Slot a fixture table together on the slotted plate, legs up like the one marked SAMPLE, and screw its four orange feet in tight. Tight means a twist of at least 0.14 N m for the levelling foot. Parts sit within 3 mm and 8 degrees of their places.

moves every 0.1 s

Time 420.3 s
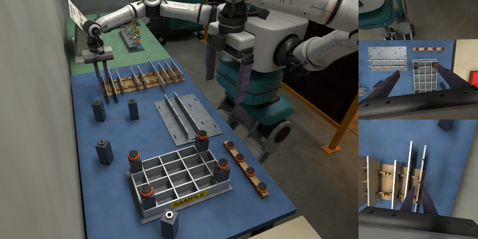C540 R413666509500600500407500463024e473589553 L538603399500600500549500413128e608548378

hold
R500500500
hold
R500500500500500500476
hold
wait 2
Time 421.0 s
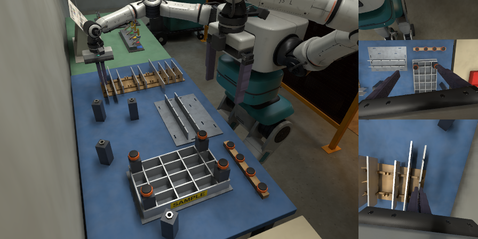C540 R413667510500600500407500464003e473589553 L538603399500600500549500413128e608548378

hold
hold
R500491500
R500476500
R504461497
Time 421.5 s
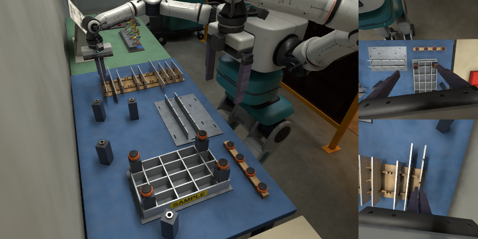C540 R413662510500600500407500464004e474587554 L537603399500600500549500413128e608548378

R514453493
R526459488
R538473483e508480515
R546485479
R549493477
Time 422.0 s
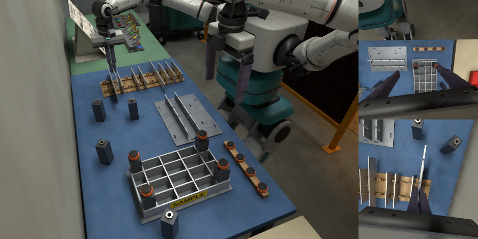C540 R432644501499600500407499464004e477576561 L538603399500600500549500413128e608548378

R550497477
R550499476
R550499476
R551499476e502490495
R550499476e501489490
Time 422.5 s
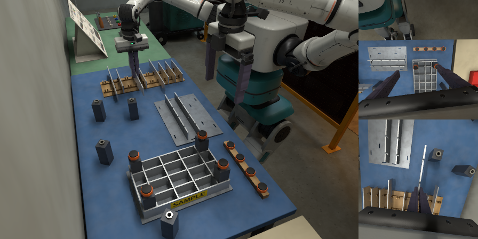C540 R460644488499600500407499464004e479572561 L538603399500600500549500413128e608548378

R550499476e500491486
R550500476e500491483
R550499476e500490479
R551499476e500490476
R550499477e502489472
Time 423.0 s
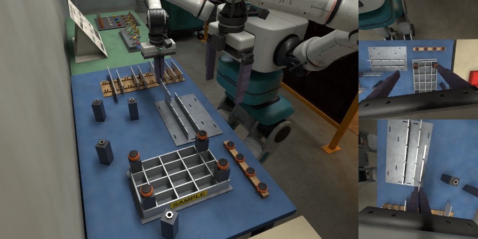C540 R485644477499600501407500464004e479567551 L538603399500600500549500413128e608548378

R550499477e503489469
R550499477e505488466
R550500476e507489463
R549502476e510490460
R545511479
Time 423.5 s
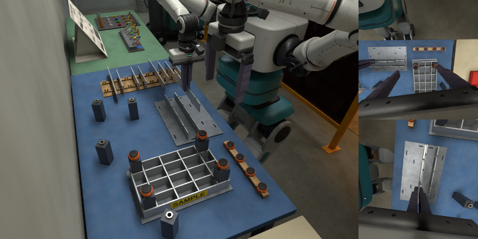C540 R515645463499600501407499464004e483560530 L538603399500600500549500413128e608548378

R538524483
R525534488
R510538494
R502532499
R500521501
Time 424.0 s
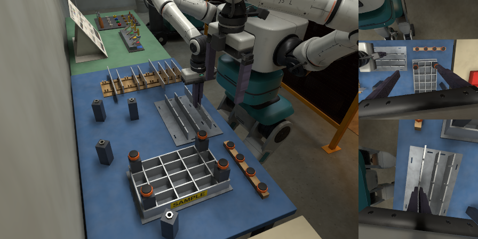C540 R524662459500600501407500464004e484566515 L538603399500600500549500413128e608548378

R499511500
R499505500
R500502500
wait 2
R500499500
hold
R500500500
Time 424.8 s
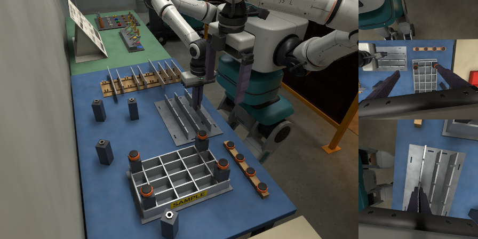C540 R524666459500600500407500464004e484568514 L538603399500600500549500413128e608548378

R500501501
R500502501
R500504501
R500506500
R500506500
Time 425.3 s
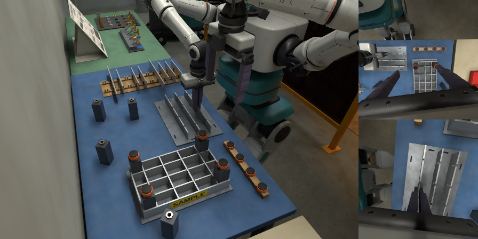C540 R524668459500600500407500464004e483569514 L538603399500600500549500413128e608548378

R500504500
hold
hold
R500503500500500500520
hold
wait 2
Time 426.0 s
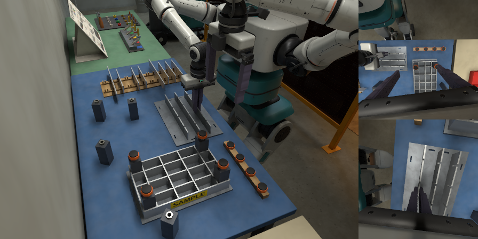C540 R524669459500600500407500463016e483570513 L538603399500600500549500413128e608548378

hold
hold
R500498501
R499486501e502490506
R497474504e501484514
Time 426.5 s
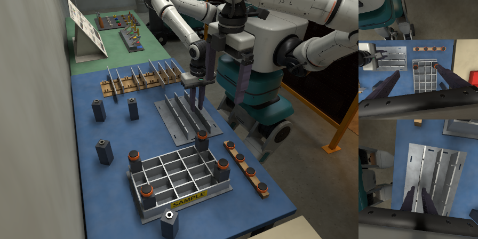C540 R524665459500600500407500464024e484568514 L538603399500600500549500413128e608548378

R489473516498500499500e495486532
R479479528496500499500
R474488537496500498500
R473496540496500498500
R472499540496500498500
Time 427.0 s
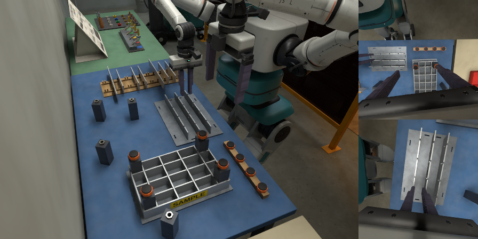C540 R513657475503600493407500464024e479566543 L538603399500600500549500413128e609548378

R472499540496500499500
R472499540496500499500e510516567
R473499541497500498500e517519566
R475499542497500498500e523525566
R478499544496500499500e531529563
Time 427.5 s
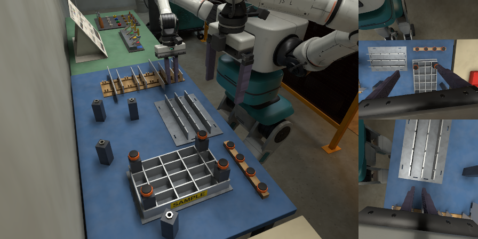C540 R497657500507598483407500463024e486577582 L538603399500600500549500413128e609548378

R482499546496500499500
R487499547496500498500
R493499548497500498500
R500499549497500498500
R507499548497500499500
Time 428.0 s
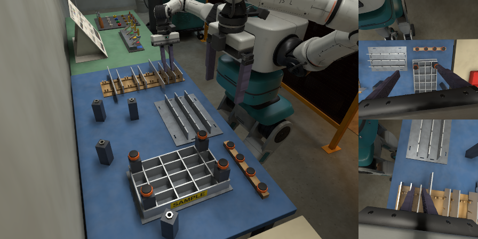C540 R493656526510596474407500463024e512600610 L538603399500600500549500413128e609548378

R513500548497500499500
R516501548497500498500e561545511
R516504544498500498500e556532505
R511514531499500498500e541511503
R506523517
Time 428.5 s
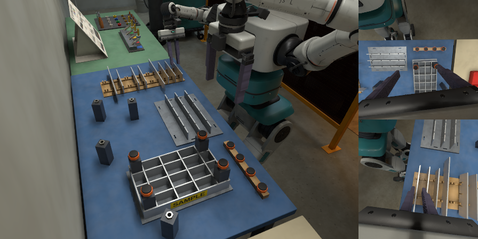C540 R500660547512594467407499463024e543620617 L538603399500600500549500413128e608548378

R502522507
R500515503
R500509501
R499504500
hold
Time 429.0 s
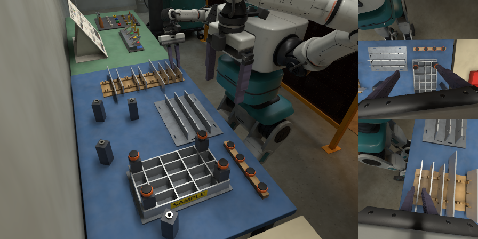C540 R500666548513594468407500463024e547619617 L538603399500600500549500413128e608548378

R500501500
hold
R500500500
R500500500500500500476
hold
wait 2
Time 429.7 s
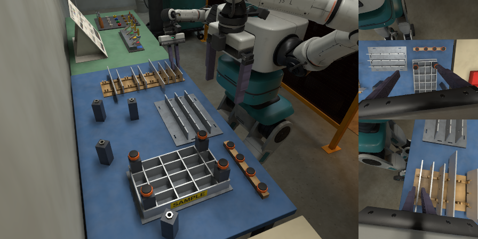C540 R501667547513594468407500463008e547619617 L538603399500600500549500413128e608548378

hold
hold
R500497500
R500484500
R500471497500499500500
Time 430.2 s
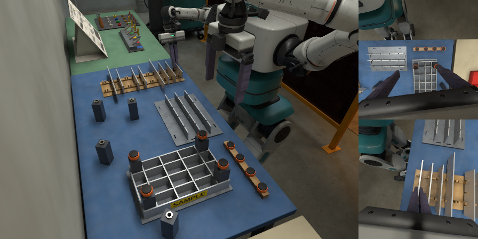C540 R500662547512594469407500463004e546619617 L538603399500600500549500413128e608548378

R500468481499493500500e468481501
R500472464499487500500
R501483453500483500500
R502492449500482500500
R504497448499481500500
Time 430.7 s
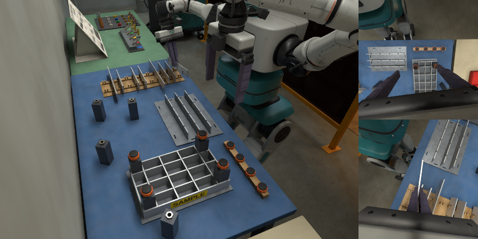C540 R501652526521594474421501439004e518603613 L538603399500600499549500413128e608548378

R504498448498481500500
R505499448498481500500
R506499448499480500500e448464449
R507498448499480500500
R508498448499481500500
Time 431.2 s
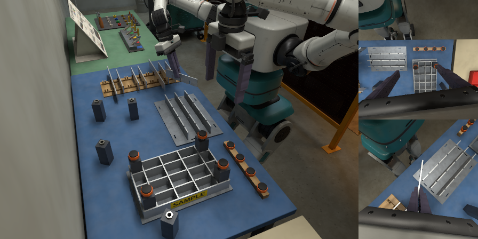C540 R505651497529594484449501414004e487583587 L538603399500600499549500413128e608548378

R509498448498481500500
R508498449498480500500
R509498449499480500500e483489433
R509499449499481500500e490491433
R509498449499481500500
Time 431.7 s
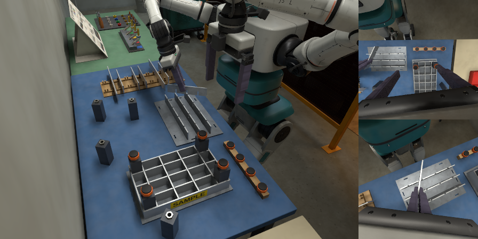C540 R511651469534594496485501401004e475576549 L538603399500600500549500413128e608548378

R509498449499480500500
R509499449499480500500
R510499449499481500500
R509498449498481501500
R507500451498481501500e523506443
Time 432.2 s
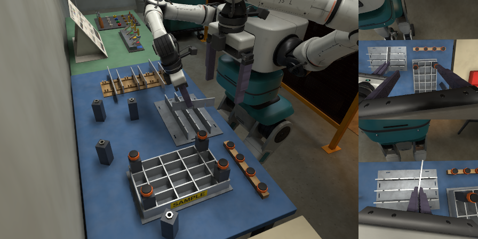C540 R517650441533594508523500403004e480580513 L538603399500600500549500413128e608548378

R506507460499485500500e523508452
R504514471499489500500
R501515484499494501500
R498512495
R498508500
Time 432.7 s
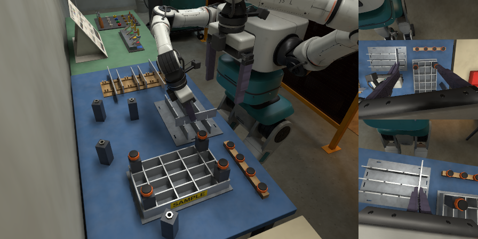C540 R519656430531594513537500407004e489585496 L538603399500600500549500413128e608548378

R498504501
R499502500
hold
hold
hold
R500500501500500499500
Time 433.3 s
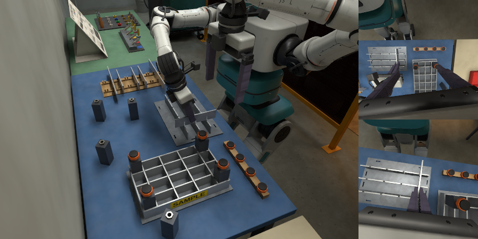C540 R518657431531594512537500407004e489585496 L538603399500600500549500413128e608548378

R499501501
R499504501
R500507500
R501510500
R500511500
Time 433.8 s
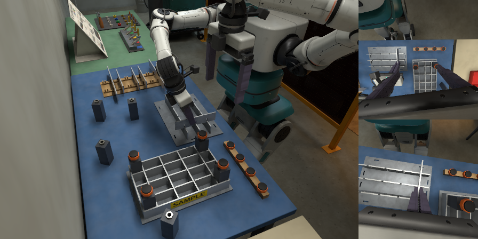C540 R518660431532594512536500407004e488587496 L538603399500600500549500413128e608548378

R500510500
R500509500
R500510500
R500511500
R500511500
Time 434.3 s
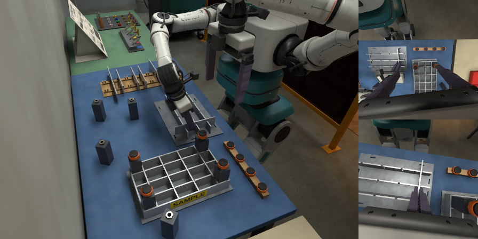C540 R518667431532594512536500407004e488591496 L538603399500600500549500413128e608548378

R500509500
R500505500
hold
hold
R500502500500500500520
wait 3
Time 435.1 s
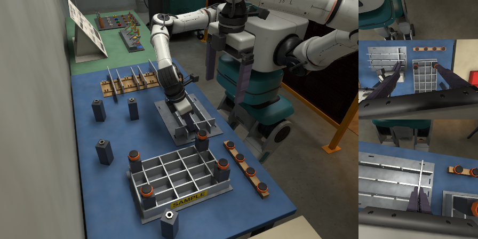C540 R518669431532594512536500407005e488592496 L538603399500600500549500413128e608548378

hold
hold
R500497500
R499485500
R499471503500501500500
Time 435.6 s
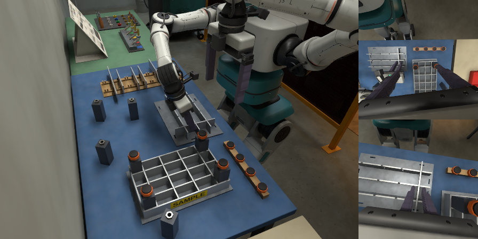C540 R518666431532594512536500407024e488591496 L538603399500600500549500413128e608548378

R495467516500507502500
R490470530499513503500e481471539
R486481541499517503500
R485492547500519503500
R485498549500520504500
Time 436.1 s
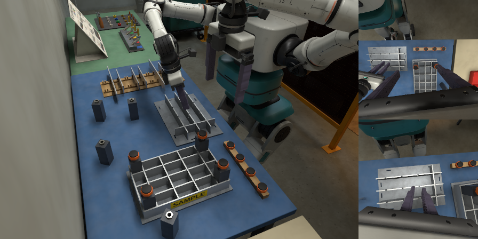C540 R513654448528596503512499401024e479578518 L538603399500600500549500413128e609548378

R484501550500521504500
R484501550501521504500e496488559
R484500550502520504500
R484500550502520504500
R484501551502520504500
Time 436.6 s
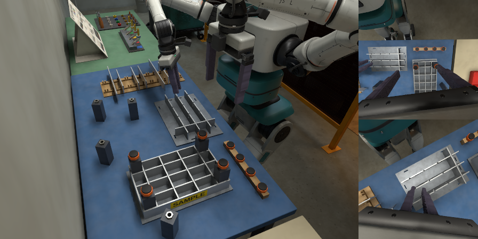C540 R503654478518598493469499405024e477573552 L538603399500600500549500413128e609548378

R483501551503520504500e513499555
R483501551503520504500
R483500551504521504500
R483500552504521503500
R483501552504520503500
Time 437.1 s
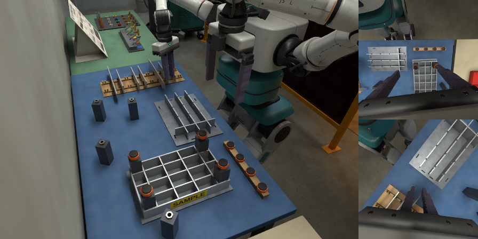C540 R494654506508599491435499424024e487578584 L538603399500600500549500413128e609548378

R483501553505520503500
R483500553505521503500
R483501553505521503500
R483503553506520502500
R485507550506519502500
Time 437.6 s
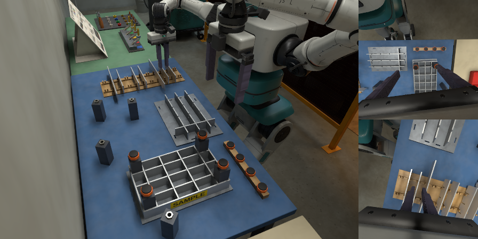C540 R485655534501600496411499455024e505594606 L538603399500600500549500413128e609548378

R490518535505513501500
R495527518503506501500
R497525507
R499516502
R499508501501500500500
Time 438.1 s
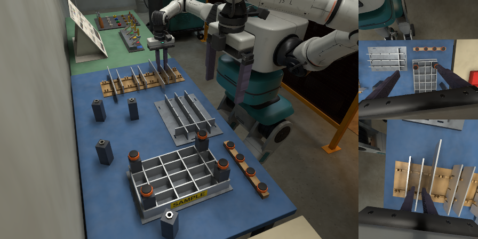C540 R483666541500600500407500463024e512601611 L538603399500600500549500413128e608548378

R499504501
R500502500
hold
R500500500
hold
R500500500500500500476
hold
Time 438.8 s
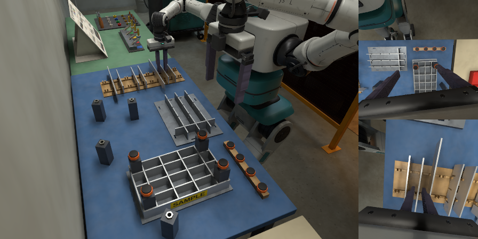C540 R483667541500600500407500463024e512600610 L538603399500600500549500413128e608548378

hold
hold
R500497500
R500485499
R501471495500498500500
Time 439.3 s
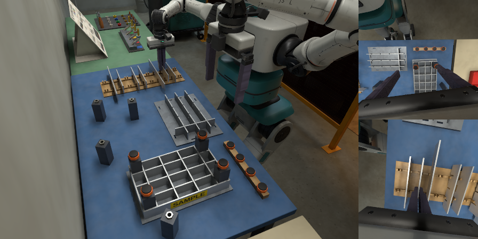C540 R483662541500600500407500463004e512600610 L538603399500600500549500413128e608548378

R506470479500490500500
R511477461500482500500
R514487452500478500500e461464468
R515494450500477499500
R515496449499476499500
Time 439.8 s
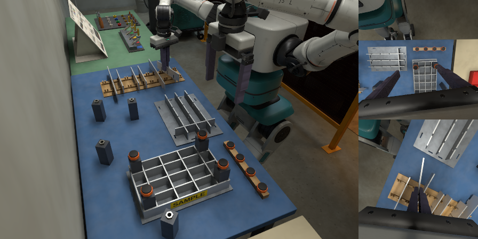C540 R488653522499600501424501435004e494585596 L538603399500600500549500413128e608548378

R516497448499476499500
R515497448498476500500
R515497447498476500500e478478445
R515497447499476500500e482481442
R515497448499476500500e486488443
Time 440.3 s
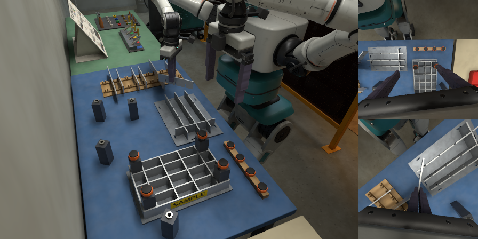C540 R497652493499600501461501408004e480571564 L538603399500600499549500413128e608548378

R515497448499476499500e491492444
R515497448499476499500e495495444
R515497448499476500500e499498446
R515497448499476500500e503500447
R515497448499476500500e506503449
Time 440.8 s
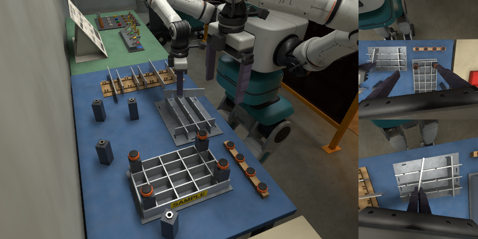C540 R507650462500600501511501401004e478569532 L538603399500600500549500413128e608548378

R514498449498477500500e508506452
R511505458499481500500e508509461
R507512469499486500500e507509471
R503515484499493500500e503508485
R500512495499498500500e499507496
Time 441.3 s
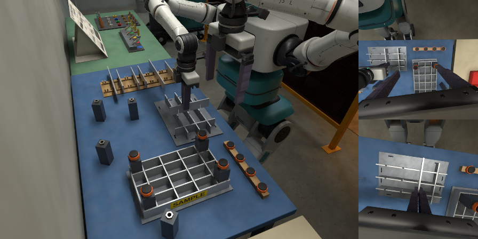C540 R512655445500600501536501407004e483573513 L538603399500600500549500413128e608548378

R499508500
R499504500
hold
hold
R500500501
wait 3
R500500501
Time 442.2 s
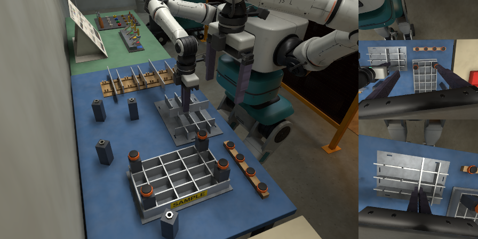C540 R512657445500600500536500407004e482574513 L538603399500600500549500413128e608548378

R500502501
R500505501
R500507500
R500509500
R500511500
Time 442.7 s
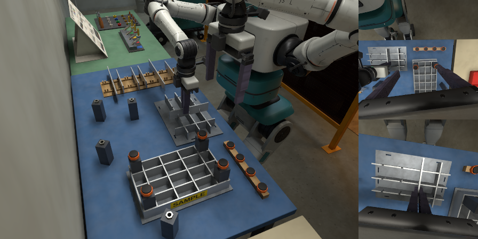C540 R512660446500600500536500407004e482576512 L538603399500600500549500413128e608548378

R500510500
R500509500
R500510500500500499500
R500511500
R500511500
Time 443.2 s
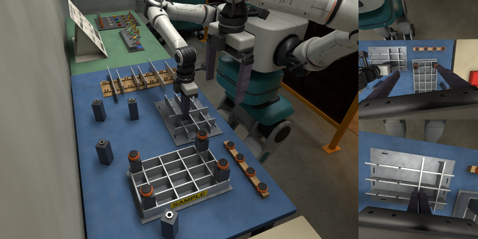C540 R512666446500600500536500407004e481580512 L538603399500600500549500413128e608548378

R500509500
R500505501
hold
hold
R500503501500500500520
hold
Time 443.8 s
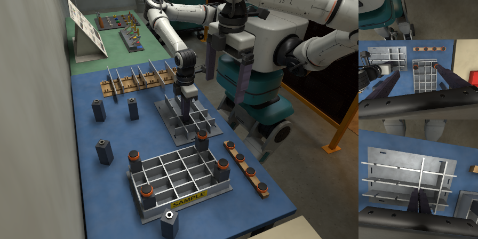C540 R512669446500600500536499407004e481581511 L538603399500600500549500413128e608548378

hold
hold
R500502500
hold
R500492500
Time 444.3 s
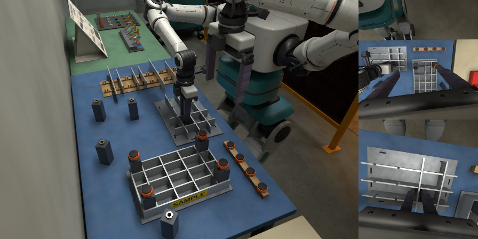C540 R512669446501600500536500407024e481581511 L538603399500600500549500413128e608548378

R500478500
R495470508500504500500
R486471522500511500500
R478480534501518500500e492484539
R474490540501521500500e492489544
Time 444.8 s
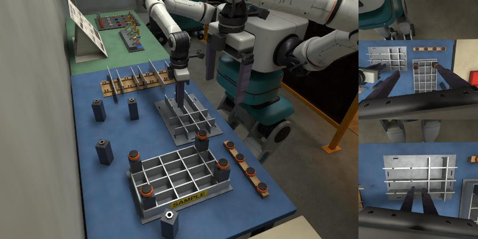C540 R506657454500600500521500402024e479573523 L538603399500600500549500413128e609548378

R473497542500522500500e493495548
R473500543500522500500e495500549
R472500543501522500500e499500548
R472500543501523500500
R473500542501523500500
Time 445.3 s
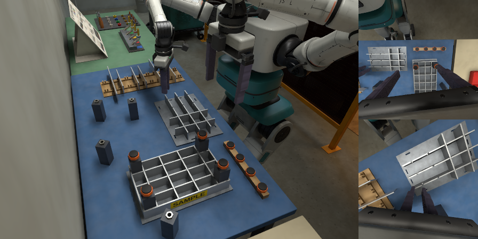C540 R489656480500600499474499404024e477573551 L538603399500600500549500413128e609548378

R473500543501522500500
R472500543501522500500
R472500543501522500500e513505543
R473500543501522500500
R473499542501522500500
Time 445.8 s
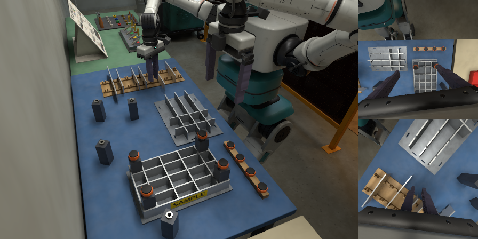C540 R474656504501600499436500423024e483577576 L538603399500600500549500413128e609548378

R472500542501523500500
R472500543501523501500
R473501543501522501500
R473502543501522500500
R478509535501518500500
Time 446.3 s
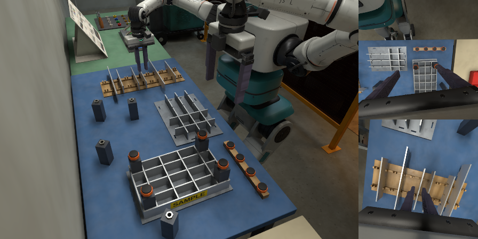C540 R460656525500600499411500454024e492585593 L538603399500600500549500413128e609548378

R487521521501511501500e507506509
R493525509501505501500
R497518502
R500511500
R501506500
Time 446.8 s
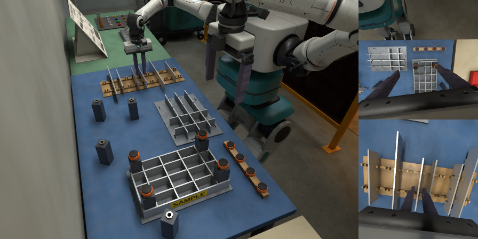C540 R456666531500600500407500464024e493588595 L538603399500600500549500413128e608548378

R500503500
hold
hold
hold
R500500500500500500476
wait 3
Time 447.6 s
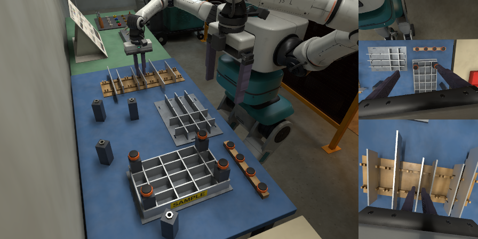C540 R456667531500600500407500464010e493588595 L538603399500600500549500413128e608548378

hold
hold
R501493499
R502479497500498500500
R508472488500492500500
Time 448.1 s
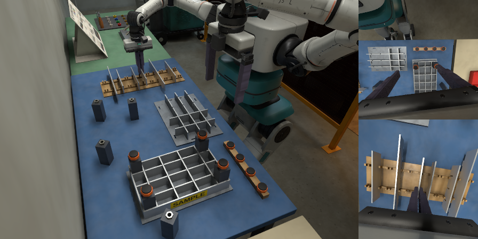C540 R456663531500600500407500463004e494588595 L538603399500600500549500413128e608548378

R518476473500483500500
R525484462500477500500
R529491458500474499500e484484476
R530495458499473499500e484483472
R529495458499473500500e484485468
